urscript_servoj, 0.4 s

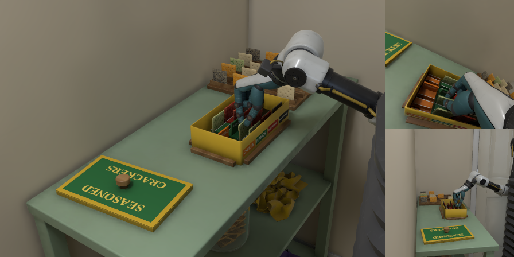R joints -5 7 120 -4 -74 31, 423 -275 67, 14 13 -98, 90 -43 7, 0, tips 16 38 124, 17 53 126, 6 45 63, -10 43 56, -22 42 51. Torso joints 428. Base. Camera 186 629 589, 33 -80 -50, -93 -35 -5
servoj([-0.0923, 0.1205, 2.0934, -0.0754, -1.2894, 0.5465])
rq_move(255)
set_thumb([0.016, 0.038, 0.124])
set_index([0.017, 0.053, 0.126])
set_middle([0.006, 0.045, 0.063])
set_ring([-0.010, 0.043, 0.056])
set_little([-0.022, 0.042, 0.051])
set_torso([0.428])
set_base([0.000, 0.000, 0.0000])

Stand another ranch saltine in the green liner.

servoj([-0.1645, 0.2799, 2.1012, 0.1318, -1.1724, 0.7096])
rq_move(254)
set_thumb([0.018, 0.050, 0.120])
set_index([0.019, 0.042, 0.121])
set_ring([-0.011, 0.043, 0.056])
set_little([-0.021, 0.041, 0.051])
set_base([0.000, 0.000, 0.0001])
